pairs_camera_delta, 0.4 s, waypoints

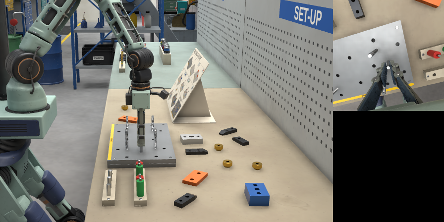R -88 99 1574, -1 96 29, 7 29 -95, 12. Base. Camera 630, 1 -96 -29

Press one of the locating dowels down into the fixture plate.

position x=+0 y=-2 z=-1 grip=+10 | base forward=+0 left=+0 turn_left=+0.0
